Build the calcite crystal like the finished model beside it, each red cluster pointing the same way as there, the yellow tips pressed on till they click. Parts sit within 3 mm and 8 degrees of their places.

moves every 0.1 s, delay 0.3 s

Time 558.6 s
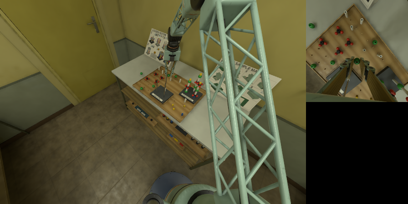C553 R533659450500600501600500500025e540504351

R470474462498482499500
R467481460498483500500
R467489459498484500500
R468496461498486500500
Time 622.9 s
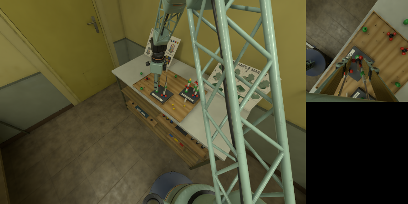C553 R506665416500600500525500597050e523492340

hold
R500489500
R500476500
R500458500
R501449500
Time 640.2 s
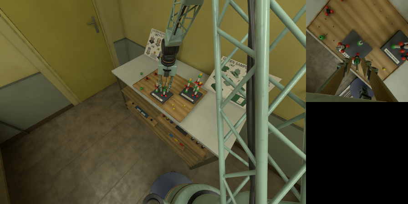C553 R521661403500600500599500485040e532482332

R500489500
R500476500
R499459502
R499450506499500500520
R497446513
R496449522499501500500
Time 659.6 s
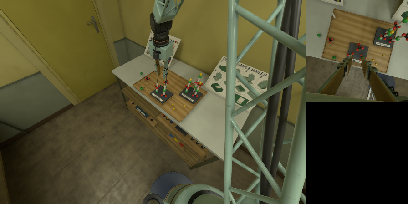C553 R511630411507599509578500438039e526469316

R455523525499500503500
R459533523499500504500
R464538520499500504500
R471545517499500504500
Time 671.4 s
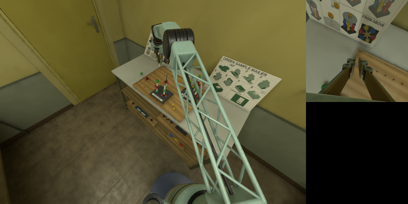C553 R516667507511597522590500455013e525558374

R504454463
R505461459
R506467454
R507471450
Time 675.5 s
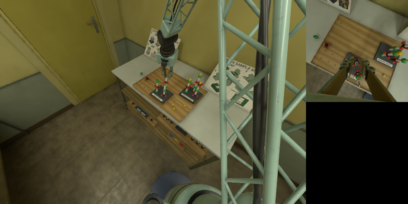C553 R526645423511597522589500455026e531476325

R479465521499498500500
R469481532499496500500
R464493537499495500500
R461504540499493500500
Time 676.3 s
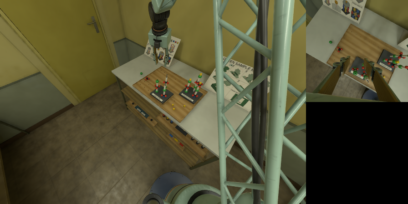C553 R511623438509598520592499462059e525477324

R468534532501492502500
R473541528501492502500
R477546524501493502500
R482550519501493501500
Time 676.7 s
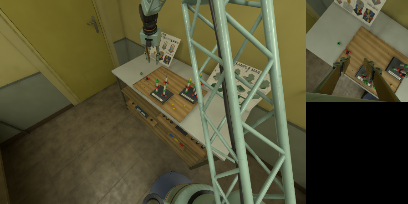C553 R496630453507598518596498471059e517491337

R486552514502493501500
R489553509502495501500
R493550506502497501500
R496542503
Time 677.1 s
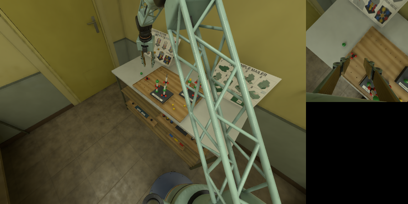C553 R487647463505598517598499481059e512508349

R499533501
R500521500501500501500
R500513500
R500506500
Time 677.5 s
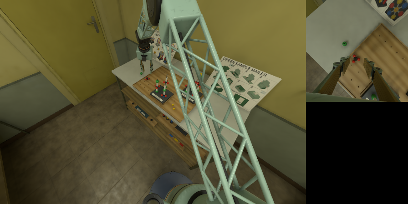C553 R484667466504598518599499486059e509520355

hold
hold
hold
R500511500500500500494
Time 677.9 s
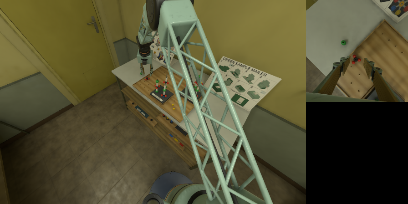C553 R484673466503598519599500486059e509523357

R500522500
R500531500
R500527500
R500519500
R500511500
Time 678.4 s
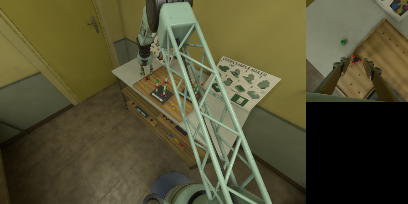C553 R484677466503598519599500486053e508525358

R500503499
hold
hold
R500500500500500500489
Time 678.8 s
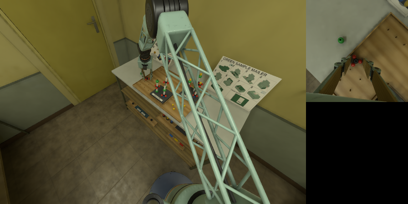C553 R484686466503598519599500486053e508531361

hold
hold
hold
R500498500
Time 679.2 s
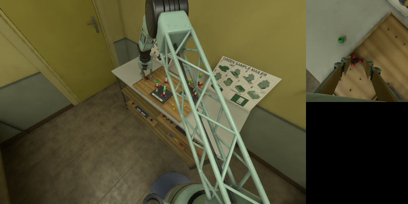C553 R484686466503598519599500486052e508530361

R500490500
R500478500
R501463499
R503453496500499500500
R505448492499498500500
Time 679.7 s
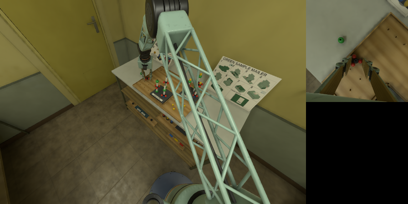C553 R484685466503598519599500486045e508530360

R507447489499496500500
R510449484498494500500
R513451479499493500500
R516455474499492500500
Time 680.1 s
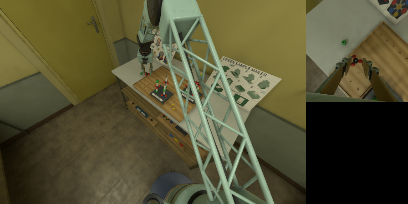C553 R485667464502598520599500487045e510517354

R519460469498492499500
R523466464497493499500
R525471460498493499500
R527477457498492500500
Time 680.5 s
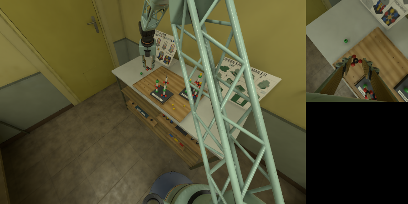C553 R490647456500598521600501497045e516499344

R527482455498492500500
R529487454497493499500
R529491454497493499500
R529495453497492499500
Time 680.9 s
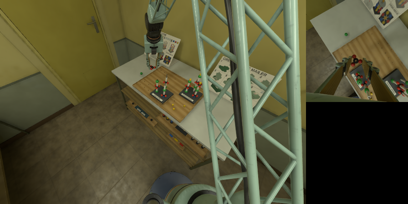C553 R499635441498598521600500508045e523482330

R529497453497492499500
R528501455498494499500
R526504459498495499500
R521509467
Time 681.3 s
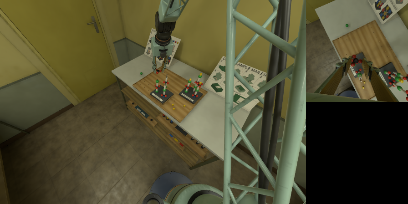C553 R511631422496598521598500519045e531470317

R514513476497498500500
R507513488
R503510496
R501505500
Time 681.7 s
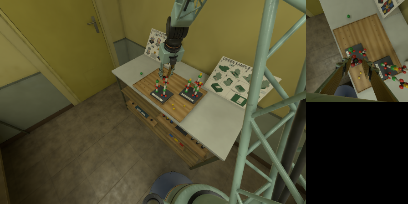C553 R521632405495598521597500526045e537463308

hold
hold
hold
R500505500
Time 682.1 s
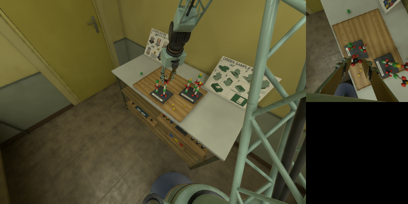C553 R523636402494598518596501527045e538464310

R500509500
R499511500
R500511500
R500513500
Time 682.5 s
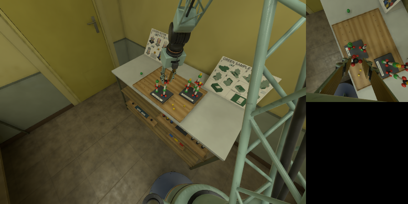C553 R523637402495598518596500527045e538464310

R500517500500500500500
R500513500
R500508500500500500514
hold
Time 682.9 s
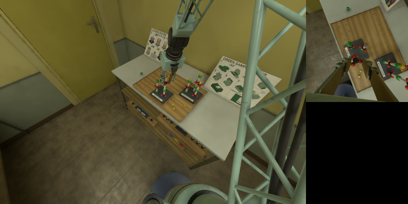C553 R523642402495598518596500526045e537466313

R500502500
hold
hold
hold
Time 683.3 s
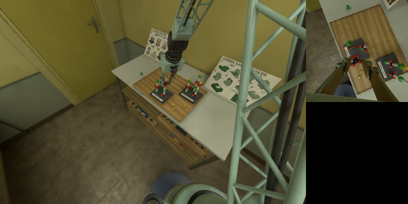C553 R523645402495598518596500526050e537468316

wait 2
R499489500
R498477503500500500479
R490467515
R481468530
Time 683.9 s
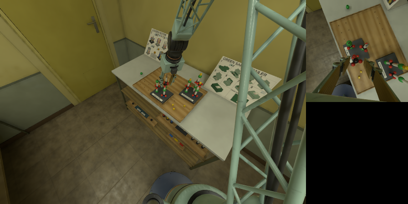C553 R523645402495598518596500526060e537468316

R473479541
R470489546
R467498550500500500500
R467501551500500500500
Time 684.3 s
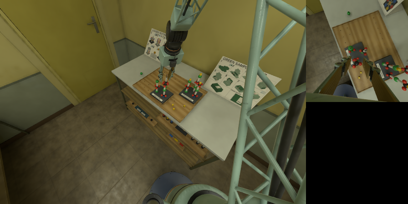C553 R519634408495598518596500526044e536465312

R467503550
R467505551501500500500
R467507550
R467509550501500501500
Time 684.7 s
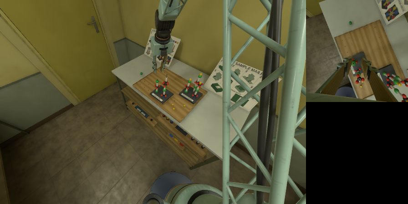C553 R507631427496599516596500526039e529474323

R467511549
R468513550
R467517549502500501500
R468519548
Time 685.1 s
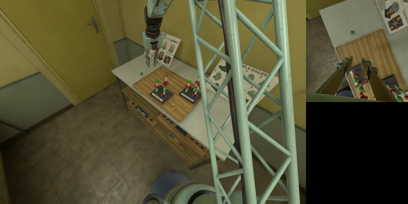C553 R494633447497599514597500526039e521489337

R470524546502500500500
R473528543
R475535539502500501500
R477539534
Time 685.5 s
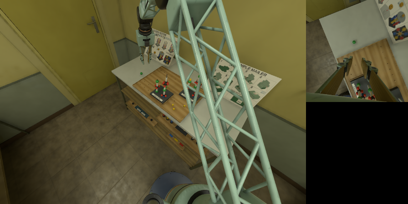C553 R481639467497599512597500526039e513510351

R481544528
R485548523
R491547516
R495541509502499501500
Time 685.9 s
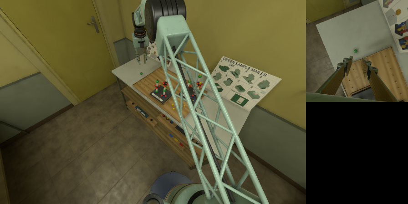C553 R471651482497599511597500526039e506537363

R498528503
R499517501
R500508500
hold
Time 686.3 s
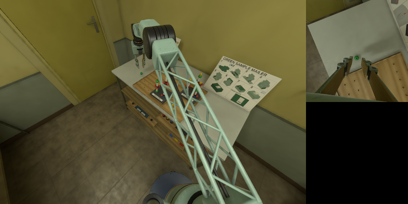C553 R467669489497599512596500526039e503557369

hold
hold
R500508500
R500517501
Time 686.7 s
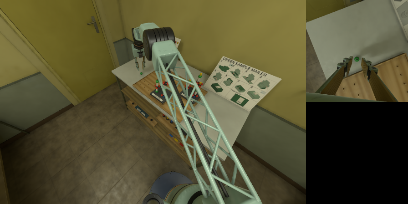C553 R467673489496599513596500527039e503557369

R500527501
R500530501
R500527500
R500521500
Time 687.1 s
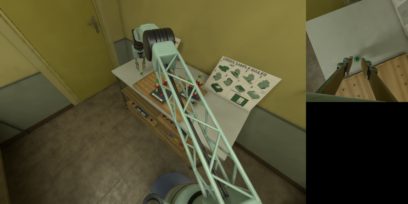C553 R467676489496599513596500527039e503559370

R500511500
R500506500
hold
R500500500
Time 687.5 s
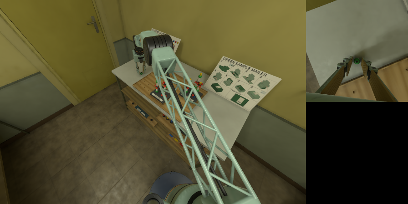C553 R467687489496599513596500527039e503566371

hold
R500501500500500500483
hold
hold
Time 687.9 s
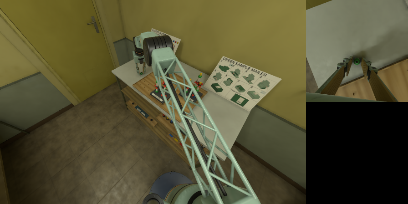C553 R467688489496599513596500527039e503566371

hold
hold
hold
R500498500
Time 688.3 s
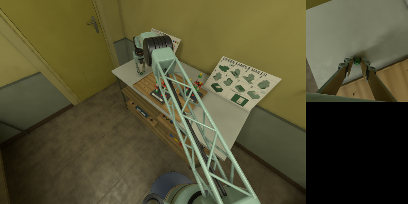C553 R467689489496599514596500527027e503566371

R500489500
R500477499
R502462498
R503451497
R506445493
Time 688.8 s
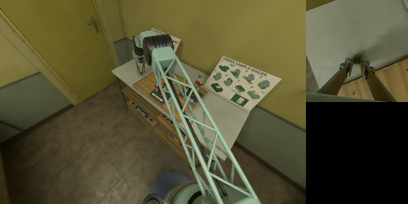C553 R467686489496599514596500527027e503565371

R509445489
R513447485
R517449481
R521453476
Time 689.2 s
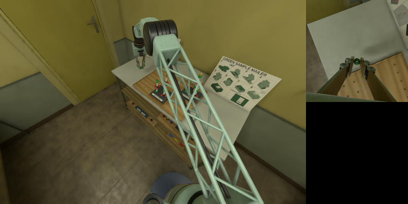C553 R468667487496599515596500527027e504551368

R525458472
R528463467
R531468465
R533474462
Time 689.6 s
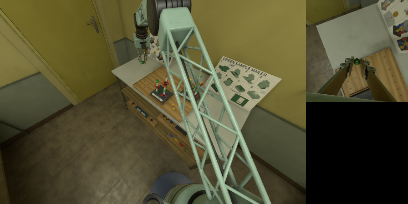C553 R476647479496599515596500527027e509528360

R535478460
R536483459
R537486458
R537490458
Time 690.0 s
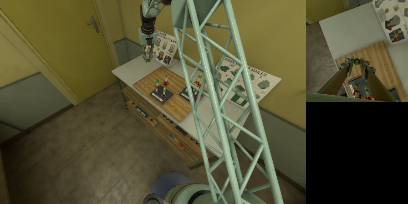C553 R488634464495599516596500527027e517505348

R537493457
R538496458
R538498458
R536500459
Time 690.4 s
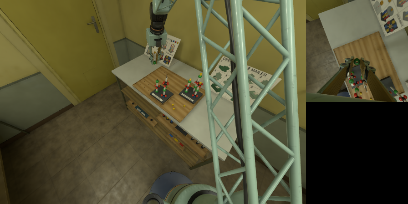C553 R503629447495599516596500527027e526487336

R534501461
R528503468
R522504475
R512506486
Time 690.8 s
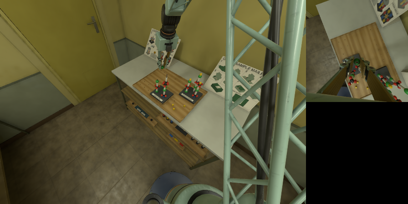C553 R518628430495599515596501527027e534475325

R505507495
R501505499
hold
hold
